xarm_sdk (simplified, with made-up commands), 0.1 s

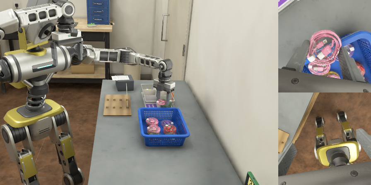R 278 23 419, 0 0 -100, 0 -100 0, 110. L 407 524 108, 0 0 -100, 100 8 0, 52. Base. Camera 1290 -627 805, -62 67 -41, 72 69 4
right.set_servo_cartesian([278.0, 22.6, 419.3, -180.0, 0.0, 0.0])
right.set_gripper_position(850)
left.set_servo_cartesian([406.8, 524.1, 108.5, 179.8, 0.0, 94.7])
left.set_gripper_position(404)
base.move(0.0, 0.0, 0.0)

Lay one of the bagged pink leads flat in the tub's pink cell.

right.set_servo_cartesian([278.1, 22.3, 419.4, -180.0, 0.0, 0.0])
left.set_servo_cartesian([358.9, 552.4, 107.8, 180.0, 0.2, 94.7])
left.set_gripper_position(403)
base.move(-0.1, 0.0, 0.0)
